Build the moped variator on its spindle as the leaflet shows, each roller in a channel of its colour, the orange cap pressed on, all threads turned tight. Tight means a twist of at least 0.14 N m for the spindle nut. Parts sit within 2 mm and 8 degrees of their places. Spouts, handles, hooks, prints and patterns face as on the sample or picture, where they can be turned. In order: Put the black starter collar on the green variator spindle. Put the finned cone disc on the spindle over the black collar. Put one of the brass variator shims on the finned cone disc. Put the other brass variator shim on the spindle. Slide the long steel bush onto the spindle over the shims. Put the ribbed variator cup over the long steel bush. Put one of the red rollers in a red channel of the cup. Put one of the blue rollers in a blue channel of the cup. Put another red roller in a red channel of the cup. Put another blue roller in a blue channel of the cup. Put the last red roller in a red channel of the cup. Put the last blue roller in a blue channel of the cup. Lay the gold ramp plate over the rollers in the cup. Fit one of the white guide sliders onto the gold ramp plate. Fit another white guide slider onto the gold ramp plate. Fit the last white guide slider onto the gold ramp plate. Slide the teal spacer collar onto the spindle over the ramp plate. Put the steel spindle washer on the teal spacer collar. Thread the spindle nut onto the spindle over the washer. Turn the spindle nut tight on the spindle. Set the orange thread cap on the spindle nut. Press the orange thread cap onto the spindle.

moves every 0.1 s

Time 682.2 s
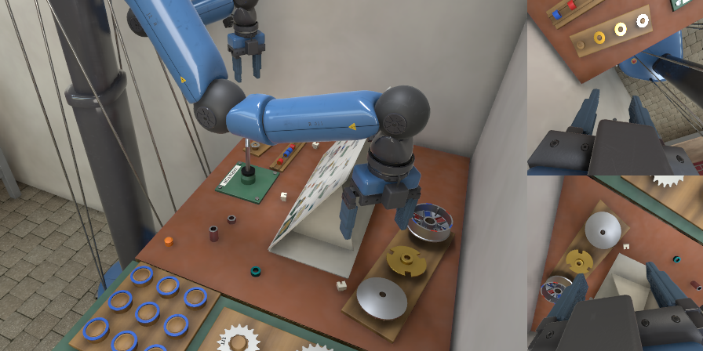C538 R550633381500600500403500477094e482593419 L489636537502600500410501456049e415600558

R502507495500504500500
R502513488500508500500
R504522480500513500500
R506529474500517500500
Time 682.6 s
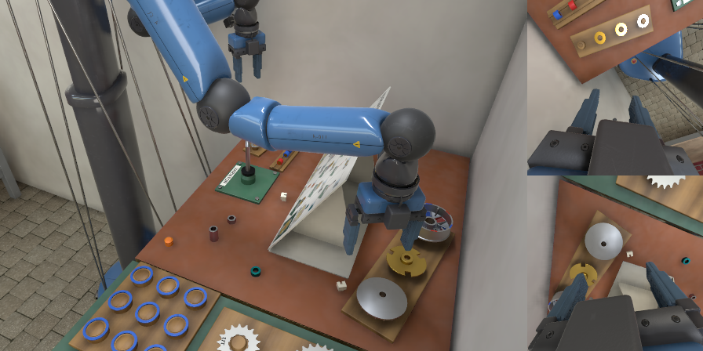C538 R552641375500600500400500493094e483592416 L490636537502600500410501456049e415600558

R507533472500519500500
R508532473499519499500
R506525478499515499500
R504517485500510500500
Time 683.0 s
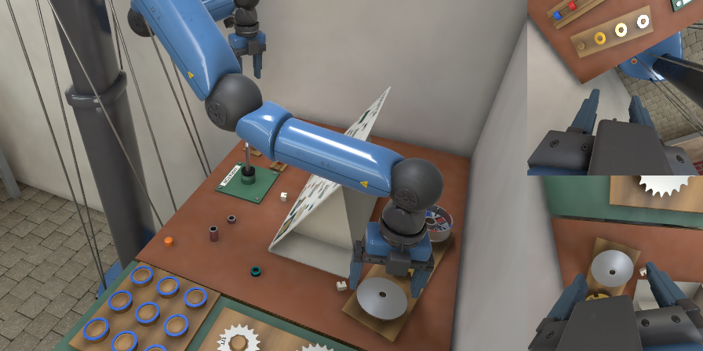C538 R554653364500600500402500517094e488586409 L490636537501600500410501456049e415600558

R502508493500505500500
R500501498
hold
hold
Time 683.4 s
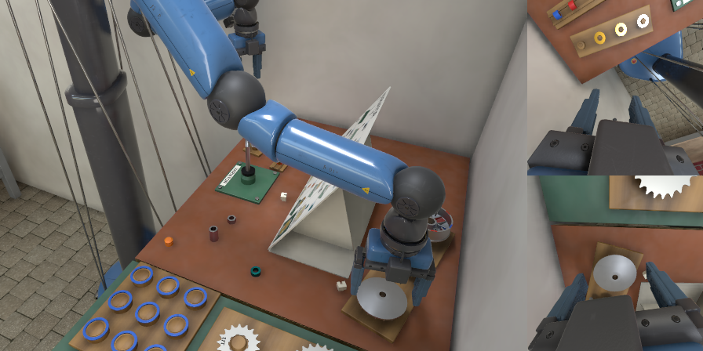C538 R554654363500600500402500520094e489584408 L490636537502600500410501456049e415600558

R501507501
R503514501
R504520501
R504524501
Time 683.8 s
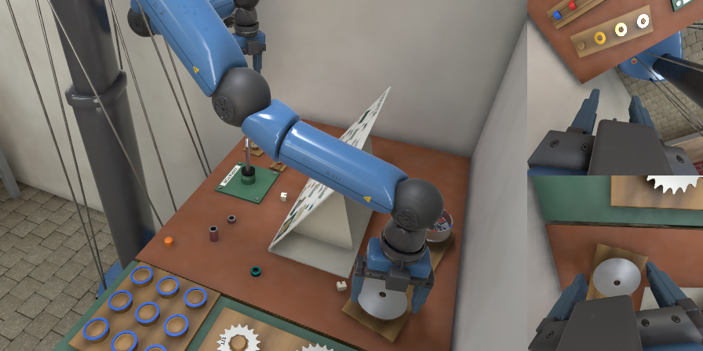C538 R556662363499600500402499520094e491582407 L490636537501600500410501456049e415600558

R502521501
R500516501
R500513500
R500511500
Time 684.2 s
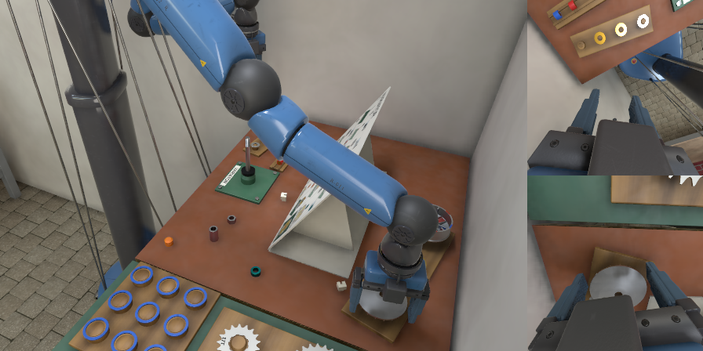C538 R556669364500600500402500520094e495578404 L490636537502600500410501456049e415600558

hold
R500501500
hold
hold
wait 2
